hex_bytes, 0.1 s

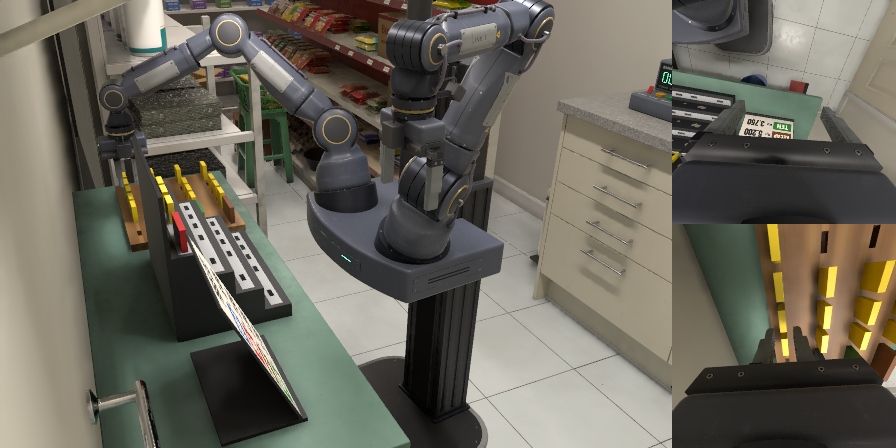R -530 615 1470, 1 100 0, 92 0 39, 26. L 116 393 912, 0 100 0, 49 0 -87, 110. Base. Camera 724, 0 45 89, 100 0 0

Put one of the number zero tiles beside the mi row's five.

8097FC852800800800C3D800800800800800800000800800800
